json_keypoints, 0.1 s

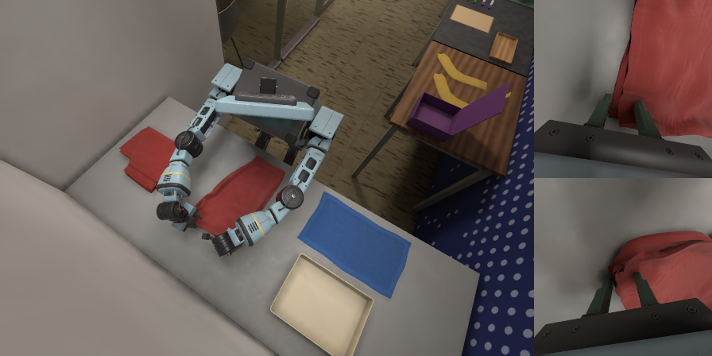R 662 -72 799, -18 21 -96, -98 -1 18, 39. L 662 106 798, -18 -14 -97, -98 1 18, 41. Base. Camera 775 320 1907, -39 -18 -90, -49 87 4
{"right": {"points": [683.1, -97.4, 914.1, 690.4, -71.9, 793.5, 632.7, -72.3, 804.2]}, "left": {"points": [683.0, 122.2, 915.3, 631.5, 106.1, 803.9, 691.7, 105.6, 792.9]}, "base": [0.0, 0.0, 0.000]}

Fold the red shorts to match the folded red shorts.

{"right": {"points": [679.9, -97.0, 912.7, 684.2, -71.8, 792.2, 630.2, -72.2, 802.8]}, "left": {"points": [680.4, 123.0, 913.1, 630.0, 106.3, 801.9, 685.4, 105.8, 791.2]}, "base": [-0.3, 0.0, 0.000]}
